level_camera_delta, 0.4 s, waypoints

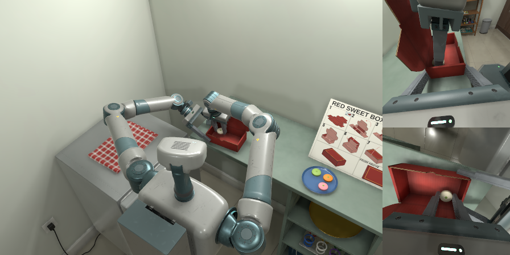R 39 1283 1270, 12 97 20, -86 1 52, 40. L 0 1297 1269, 73 53 -44, -51 -1 -86, 103. Base. Camera 1316, -6 70 71, 100 9 0

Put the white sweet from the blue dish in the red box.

R500516500501500500498 L501500500500500500499
